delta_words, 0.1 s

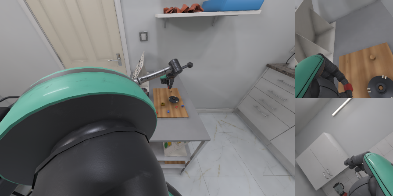R 554 -73 -81, 47 -4 88, 80 -40 -45, 96, tips 15 -12 123, 21 106 124, 4 106 125, -13 107 122, -28 104 102. L 144 397 589, 14 99 4, 31 -1 -95, 2, tips 15 -35 124, 16 -59 125, 7 -45 63, -10 -42 56, -22 -42 51. Base. Head 63 40. Camera 569, -2 65 76, 100 3 0

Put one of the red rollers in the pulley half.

R right 0 L left 33 up 9 away 24 tipnear 1 cw 8 tipleft 5 close 2t501490497i502509497m500501500r500500500l501501500 B500500500
